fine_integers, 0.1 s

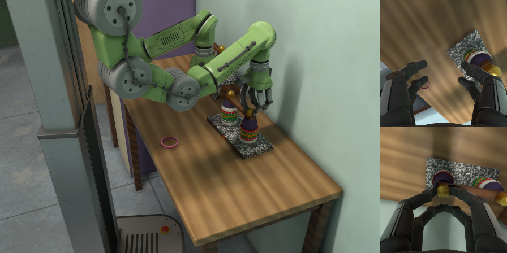R 478 34 944, 0 0 -100, -52 85 0, 17, tips 19 -17 145, 18 16 146, -18 5 141, -18 -5 141. L 320 167 940, 0 0 -100, 95 -30 0, 65, tips 18 41 146, 18 -40 146, -18 -41 147, -18 40 147. Base. Camera 202 -999 1617, 5 82 -58, 100 -7 -2
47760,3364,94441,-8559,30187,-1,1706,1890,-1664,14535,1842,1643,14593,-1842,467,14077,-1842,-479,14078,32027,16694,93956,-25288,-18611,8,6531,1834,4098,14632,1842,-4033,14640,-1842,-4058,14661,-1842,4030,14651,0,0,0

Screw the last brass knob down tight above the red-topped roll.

48013,2590,94569,-1002,31373,-21,241,1801,1514,12723,1942,-2857,11593,-1842,-2417,12109,-1842,2409,12110,31996,16693,93969,-25289,-18613,4,6568,1830,4106,14628,1842,-4122,14636,-1842,-3980,14662,-1842,3981,14626,-4,-1,0
